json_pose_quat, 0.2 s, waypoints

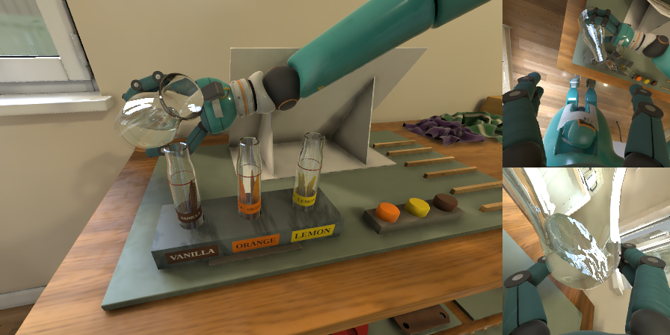R 548 -32 173, 22 96 -18, 46 6 89, 70, tips 0 -47 145, 12 39 146, -12 41 147. L 439 -22 430, 1 0 -100, 0 -100 0, 126, tips 0 75 145, 12 -74 147, -12 -74 147. Base. Head -27 31. Camera 189 -41 279, 76 -39 -52, -45 -89 0
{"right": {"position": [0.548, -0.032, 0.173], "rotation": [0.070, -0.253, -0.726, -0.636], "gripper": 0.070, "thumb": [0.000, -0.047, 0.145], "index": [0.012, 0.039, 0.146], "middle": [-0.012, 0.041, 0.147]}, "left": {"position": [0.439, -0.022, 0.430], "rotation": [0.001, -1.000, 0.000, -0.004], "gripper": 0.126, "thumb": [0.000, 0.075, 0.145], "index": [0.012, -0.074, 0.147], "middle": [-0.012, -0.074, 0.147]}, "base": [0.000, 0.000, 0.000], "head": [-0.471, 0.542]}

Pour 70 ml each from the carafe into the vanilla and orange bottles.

{"right": {"position": [0.555, -0.020, 0.162], "rotation": [0.053, -0.229, -0.748, -0.621], "gripper": 0.055, "thumb": [0.000, -0.015, 0.139], "index": [0.012, 0.016, 0.142], "middle": [-0.012, 0.016, 0.142]}, "left": {"position": [0.440, -0.022, 0.428], "rotation": [0.001, -1.000, 0.000, -0.003]}}
